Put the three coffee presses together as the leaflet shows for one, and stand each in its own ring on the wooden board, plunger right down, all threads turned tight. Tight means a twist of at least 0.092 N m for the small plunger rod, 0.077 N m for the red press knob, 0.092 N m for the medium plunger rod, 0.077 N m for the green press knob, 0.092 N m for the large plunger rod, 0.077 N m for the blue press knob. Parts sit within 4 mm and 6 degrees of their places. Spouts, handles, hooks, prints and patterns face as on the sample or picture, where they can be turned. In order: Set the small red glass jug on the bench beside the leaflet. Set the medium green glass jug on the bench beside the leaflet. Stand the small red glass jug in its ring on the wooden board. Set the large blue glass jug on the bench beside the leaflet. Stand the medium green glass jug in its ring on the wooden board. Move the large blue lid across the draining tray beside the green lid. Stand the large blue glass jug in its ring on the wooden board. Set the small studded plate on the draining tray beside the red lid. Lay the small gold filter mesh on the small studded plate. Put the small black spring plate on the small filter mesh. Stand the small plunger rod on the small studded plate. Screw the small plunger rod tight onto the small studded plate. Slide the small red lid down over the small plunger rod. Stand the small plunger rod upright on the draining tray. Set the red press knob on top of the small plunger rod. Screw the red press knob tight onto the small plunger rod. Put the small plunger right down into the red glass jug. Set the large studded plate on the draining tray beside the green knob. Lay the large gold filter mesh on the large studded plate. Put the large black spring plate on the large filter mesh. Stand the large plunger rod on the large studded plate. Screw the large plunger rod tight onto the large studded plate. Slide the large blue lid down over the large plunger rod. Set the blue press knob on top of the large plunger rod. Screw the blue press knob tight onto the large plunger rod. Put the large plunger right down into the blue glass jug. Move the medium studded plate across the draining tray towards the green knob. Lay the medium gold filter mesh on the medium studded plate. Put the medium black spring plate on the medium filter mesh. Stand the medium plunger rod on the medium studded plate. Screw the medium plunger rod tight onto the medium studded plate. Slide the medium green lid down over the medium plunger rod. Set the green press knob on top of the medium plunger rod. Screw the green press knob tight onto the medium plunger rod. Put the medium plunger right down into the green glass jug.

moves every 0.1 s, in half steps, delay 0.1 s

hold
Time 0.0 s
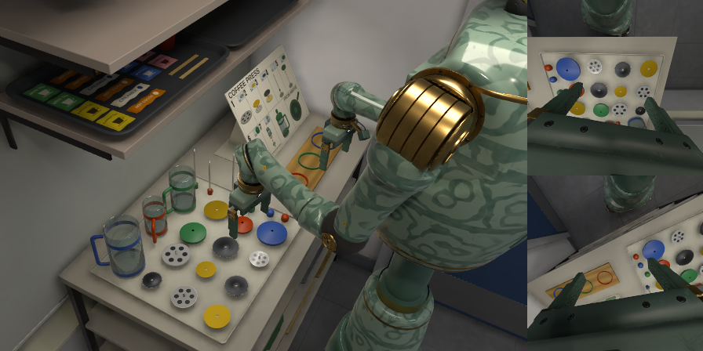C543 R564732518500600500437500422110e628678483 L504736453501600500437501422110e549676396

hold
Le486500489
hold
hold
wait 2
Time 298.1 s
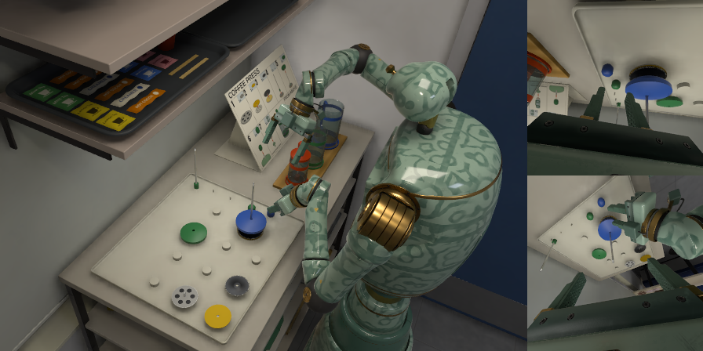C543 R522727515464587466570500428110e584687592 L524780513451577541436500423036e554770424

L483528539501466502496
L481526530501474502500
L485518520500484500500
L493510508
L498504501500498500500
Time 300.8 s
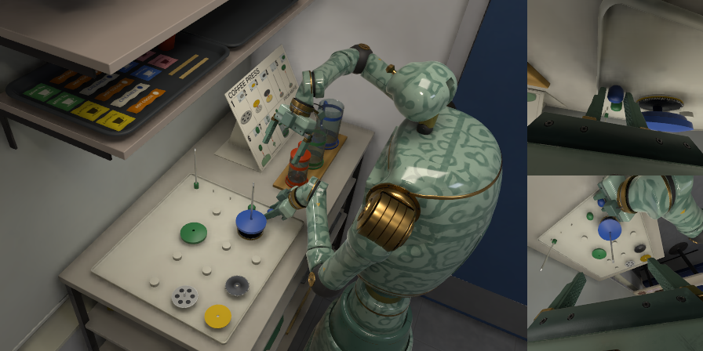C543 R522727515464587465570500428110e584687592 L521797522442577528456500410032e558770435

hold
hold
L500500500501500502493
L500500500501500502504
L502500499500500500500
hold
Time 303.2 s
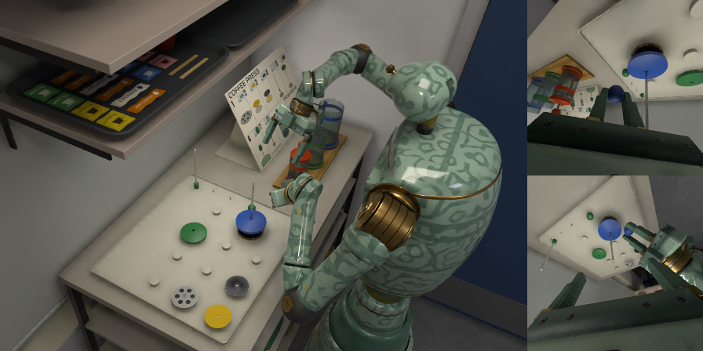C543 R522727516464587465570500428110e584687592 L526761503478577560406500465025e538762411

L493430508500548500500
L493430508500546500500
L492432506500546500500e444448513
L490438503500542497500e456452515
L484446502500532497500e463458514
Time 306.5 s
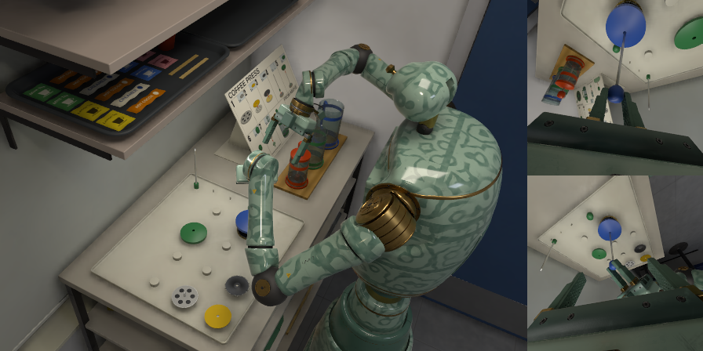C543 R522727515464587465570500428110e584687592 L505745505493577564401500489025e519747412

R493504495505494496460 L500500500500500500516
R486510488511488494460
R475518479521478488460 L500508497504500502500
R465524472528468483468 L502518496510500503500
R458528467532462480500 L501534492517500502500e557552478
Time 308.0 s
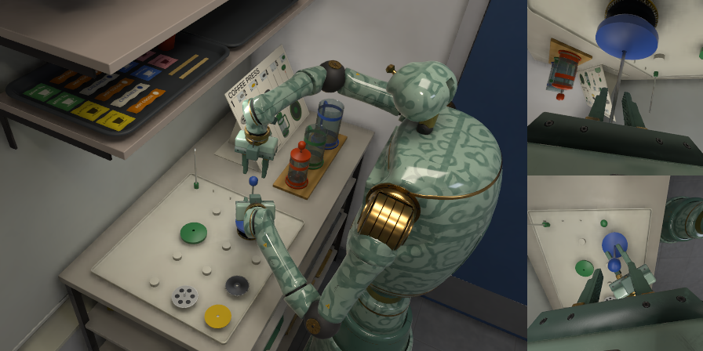C543 R505738504500600500596500473045e557683553 L505767506491547588401500490011e553768405

hold
hold
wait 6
R500502500500490500500
R499506498500480500500
R498512497500466500500
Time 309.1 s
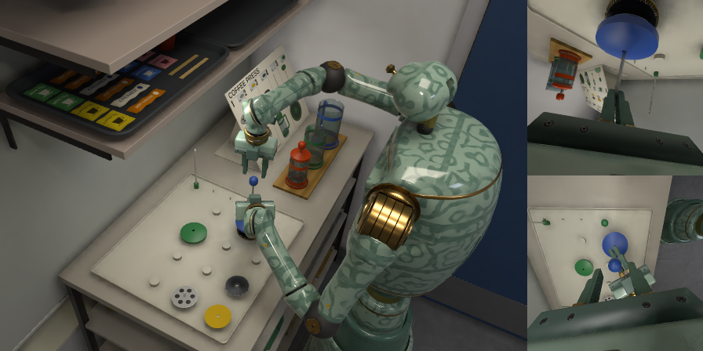C543 R505738504500600500597500477045e557683553 L505767506491547588401500490004e553768405

R499518496500452500500
R500524497500444500500
R500524500500440500500
R500522500500440500500
R502520499500446500500
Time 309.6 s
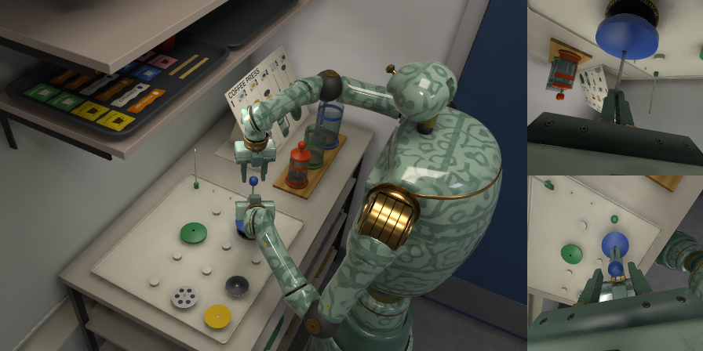C543 R505744503500600500597500523045e556691553 L505767506491547588401500490004e553768405

R502516499500460500500
R502510499500466500490
R500504500500446500500
R502502499500418500500
R500500500500404500500
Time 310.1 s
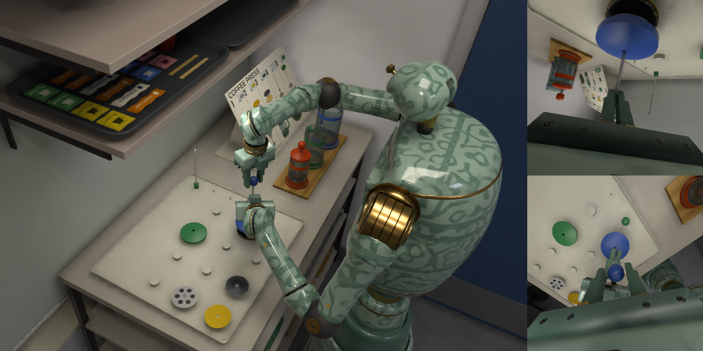C543 R505747503500600500576500565035e556697553 L505767506491547588401500490004e553768405

R500498500500402500500
R500498500500402500500
R500498500500400500500
R500500500500400500500
R500500500500400500500
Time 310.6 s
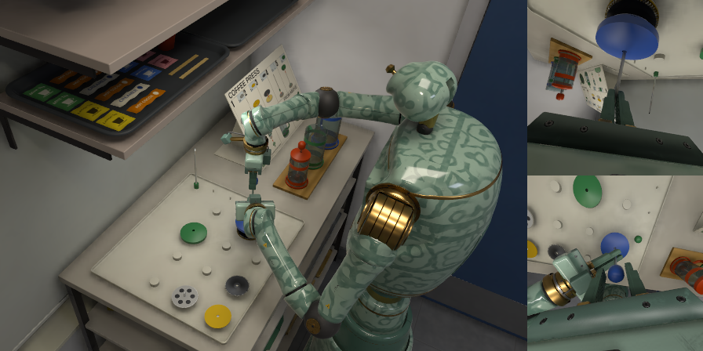C543 R505747503500600500496500600035e556704551 L505767506491547588401500490004e553768405

R502498499500400500500
R502498499500402500500
R500500500500402500500
R500500500500400500500e502532483
R500500500500400500500
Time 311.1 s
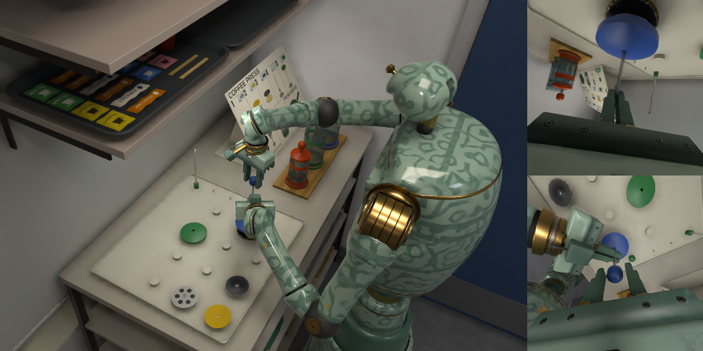C543 R505747503500600500419500559035e557711549 L505767506491547588401500490004e553768405

R502500499500408500486
R502498499501440502500
hold
hold
hold
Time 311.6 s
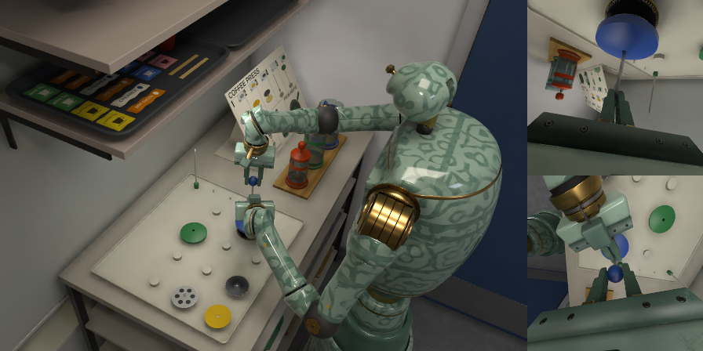C543 R505747503500600500400500508026e557717546 L505767506491547588401500489005e553768405

R498498501502502499493
R498498501500502500504
hold
R501498502501502502500
hold
hold
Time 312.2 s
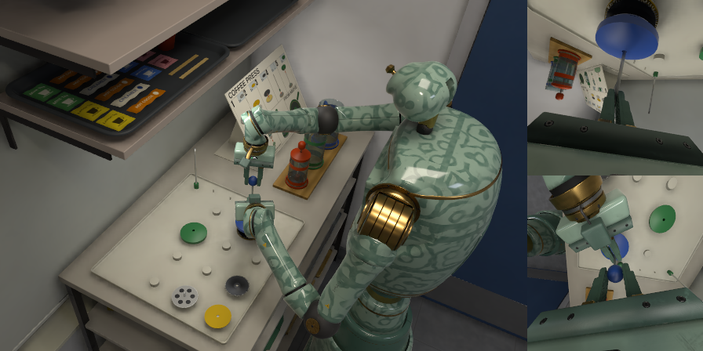C543 R505747503500600500400500508026e557716546 L505767506491547588401501489005e552768405

hold
R500500500500546500500
R500500500500592500500e497478512
R500498500500612500500
R500500500500612500500
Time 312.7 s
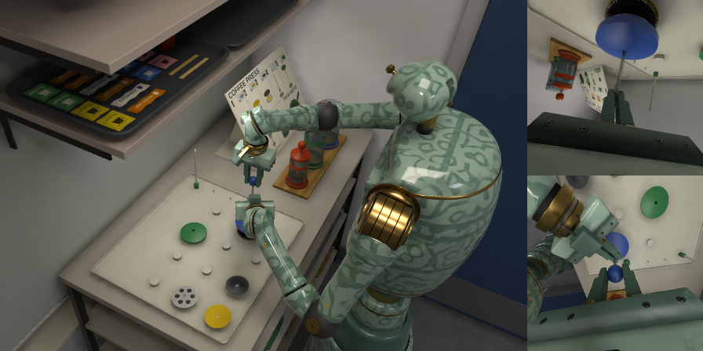C543 R505747503500600500412500548026e557714547 L505767506491547588401500489005e552768405

R500500500500612500500
R503500500500612500500
R503500500500612500500e499474511
R502500499500612500500
R502500499500610500500
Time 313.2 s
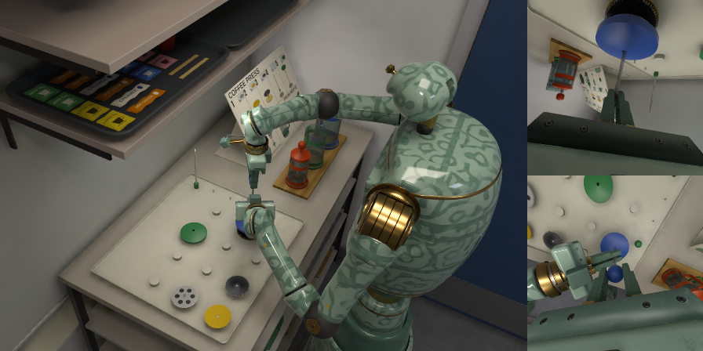C543 R505747503500600500495500600026e556706551 L505767506491547588401500490005e553768405

R502500499501612502500
R502500499500612503500
R502500499498610501500
R502500499500610500500
R500502497500610500500
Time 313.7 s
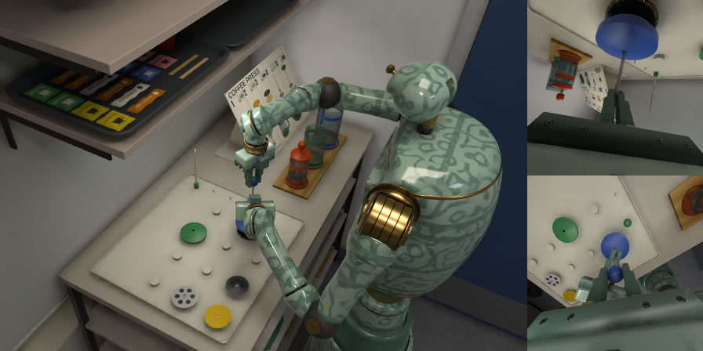C543 R505747504500600500582500557026e556697553 L505767506491547588401500490005e553768405

R502502496500612500500
R502502499501612502500
R502502499500612503500
R502502499500612503500
R500502497500610500500
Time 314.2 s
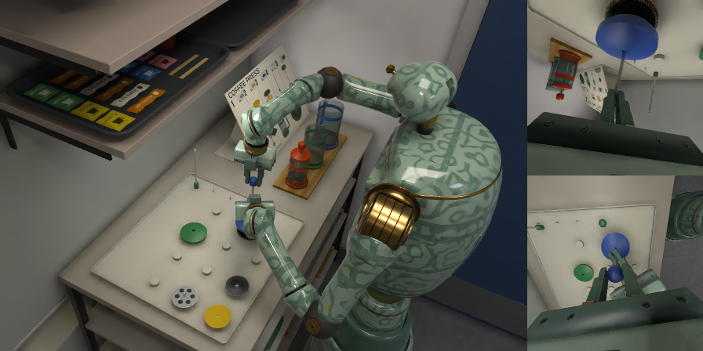C543 R505747503500600500591500459026e556688553 L505767506491547588401500489005e552768405

R500502497500610500500
R500502497501612502500
R502504499501612502500
R500504500501610502500
R500504500501610502500
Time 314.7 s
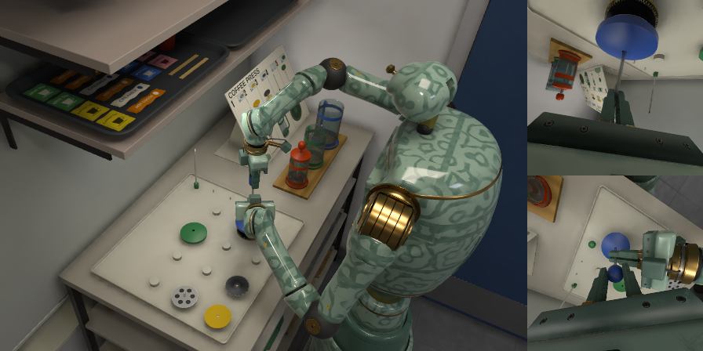C543 R505747503500600500514500401026e557679551 L505767506491547588401500489005e552768405

R500504500501612502500
R500504500501612502500
R501504502501612502500e502480486
R501504502503612500500e499498496
R501504502503610500500
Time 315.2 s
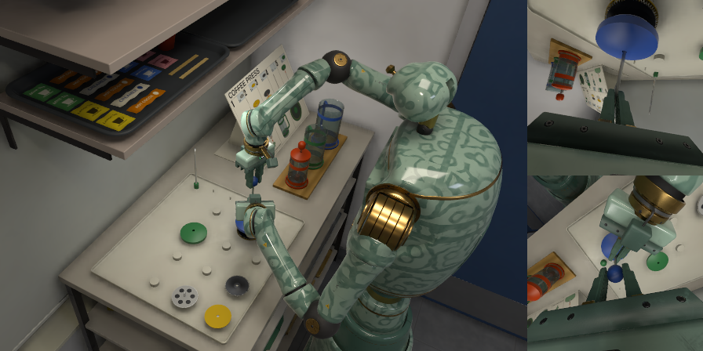C543 R505747503500600499422499437026e558672547 L505767506491548587401500490005e552768405

R501504502503602500500
R501504502503566500500
hold
hold
hold
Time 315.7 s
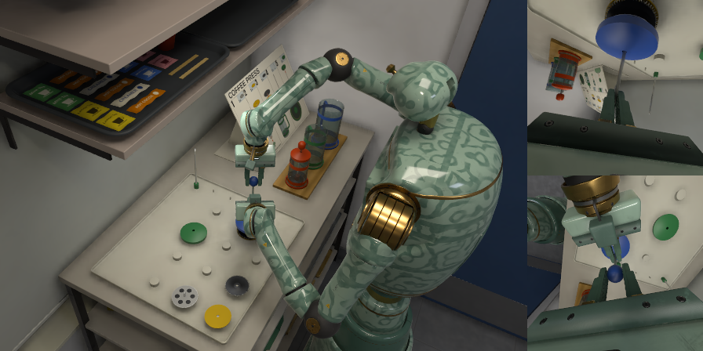C543 R504747503500600500400500492026e559669545 L505767506491548587401500490005e552767405

R503504500502498499510
R503504500502498499509
hold
hold
R502498499500474500500
R500498500500430500500
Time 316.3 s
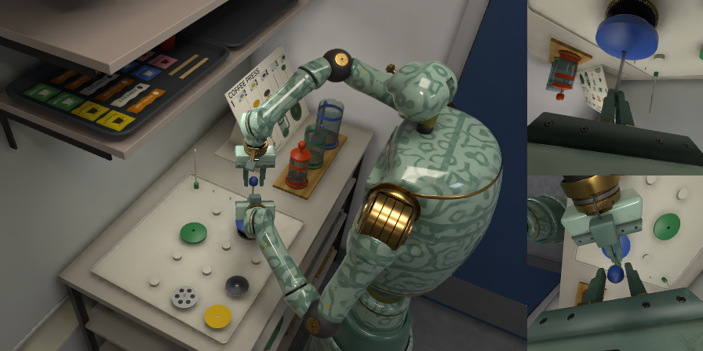C543 R505747503500600500400500491035e558669544 L505767506491547588401500490005e553767405

R501500502499398498500
R501500502499388498500
R500498500499386498500
R499498498500386500500
R499500498500386500500
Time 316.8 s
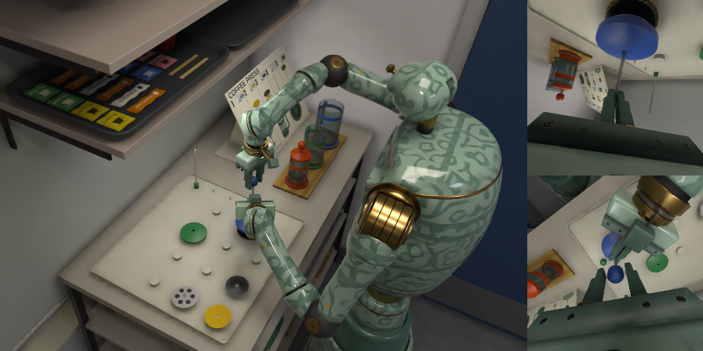C543 R505747503500600500440500420035e557677549 L505767506491547588401500490005e553767405

R500500500499386498500
R501498502499386498500
R500498500499386498500
R502500499500384500500
R502500499500386500500
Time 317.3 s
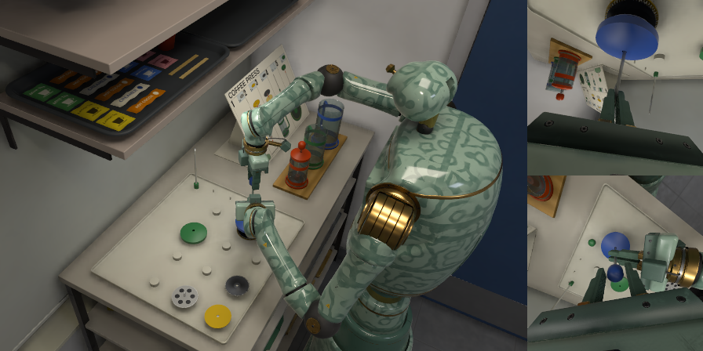C543 R505747503500600500539500408035e556687553 L505767506491547588401500490005e553767405

R500498500500386500500
R500498500500386500500
R500500500500386500500
R502500499500386500500
R500500500502386499500
